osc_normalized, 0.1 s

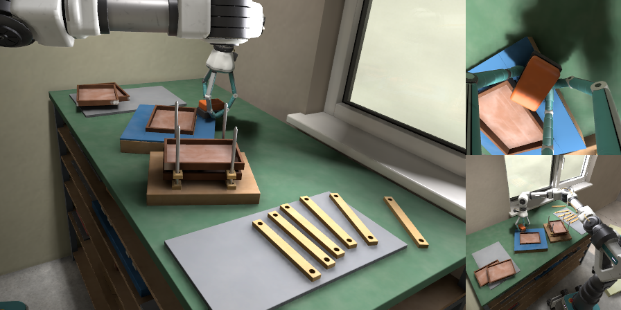R 427 -631 857, 5 8 -100, -91 -41 -8, 36, tips 0 -42 199, 5 15 194, -5 15 194. Base. Camera -730 -481 1290, 88 -17 -44, -15 -99 8

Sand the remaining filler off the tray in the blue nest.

[0.093, -0.060, 0.008, 0.000, 0.000, 0.000, 0.76, 0.000, 0.000, 0.000, 0.000, 0.000, 0.000, 0.000, 0.000, 0.000, 0.002, 0.001, 0.002]
